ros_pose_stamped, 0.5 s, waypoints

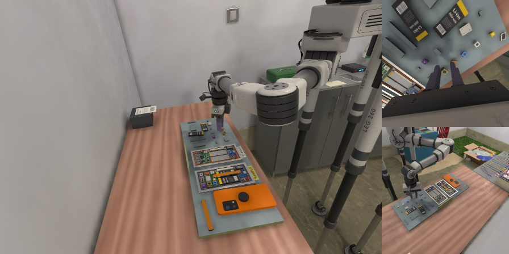R 571 -118 50, 1 1 -100, -47 -88 -1, 24. Base. Camera 750 642 544, -5 -85 -53, -99 12 -11
pose: {position: {x: 0.5710, y: -0.1177, z: 0.0499}, orientation: {x: -0.971, y: 0.240, z: -0.003, w: 0.004}}
gripper: {position: 0.0241}
base: {forward: 0.0000, left: 0.0000, turn_left: 0.000}

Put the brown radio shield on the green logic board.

pose: {position: {x: 0.5582, y: -0.1357, z: 0.0455}, orientation: {x: -0.963, y: 0.270, z: -0.003, w: 0.001}}
base: {forward: 0.0002, left: 0.0000, turn_left: 0.000}
